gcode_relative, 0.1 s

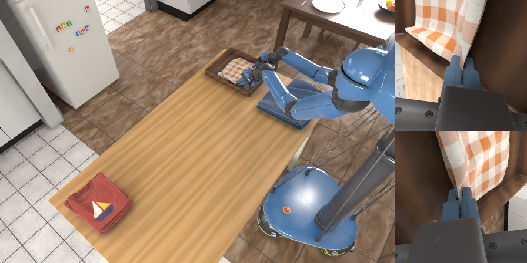R 720 -166 38, 65 10 -75, 75 11 66, 6. L 694 6 39, 65 10 -75, -74 -11 -66, 6. Base. Camera -74 988 1213, 46 -39 -80, -67 -74 -2

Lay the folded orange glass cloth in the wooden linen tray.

T1 G91 G1 X-0.5 Y-0.1 Z-1.2 A-0.1 B-0.2 C0.0 S5.6
T2 G91 G1 X-0.6 Y-0.1 Z-1.3 A0.0 B0.0 C0.0 S4.8
